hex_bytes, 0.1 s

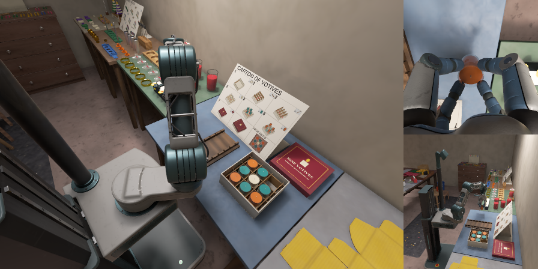R -98 564 730, 0 100 1, 11 -1 99, 40, tips 0 -29 157, 30 0 158, 0 30 157, -29 0 157. Base. Camera 694, 3 73 68, 100 -4 0

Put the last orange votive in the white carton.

74F78C7CF800800800D79800800800800800800800800800800800800800800800
